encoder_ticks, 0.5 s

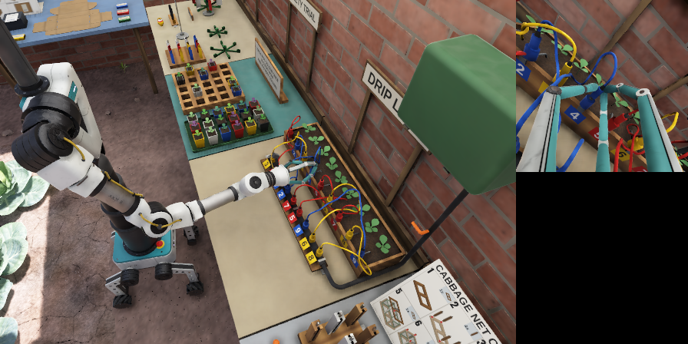R joints 28 12 -34 63 -35 -6 140, 837 -79 146, 93 30 -20, 34 -92 18, 7, tips 0 -15 198, 6 6 198, -4 7 198. Torso joints 426. Base. Camera 476 -849 1156, 10 61 -79, 98 -18 -1
2363,2185,1661,2769,1649,1976,3637,7,0,-15,198,6,6,198,-4,7,198,426,0,0,2048

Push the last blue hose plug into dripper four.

2353,2157,1702,2734,1630,2010,3612,30,0,12,187,-22,-14,181,23,-13,182,426,0,0,2048
